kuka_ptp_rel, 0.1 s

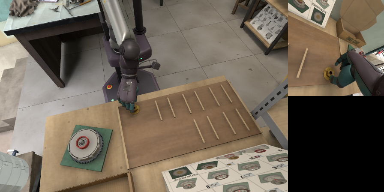R joints 20 10 21 106 -36 36 52, 545 -44 58, 0 0 -100, 89 -47 0, 22, tips 15 22 124, 15 73 125, 6 44 74, -10 40 66, -21 39 59. Torso joints 475. Camera 911 -68 689, -53 11 -84, 29 95 -6

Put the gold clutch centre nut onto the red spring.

PTP_REL {A1 -1.01, A2 0.46, A3 -0.68, A4 0.47, A5 -1.94, A6 0.20, A7 3.27}
GRIP(22.0)
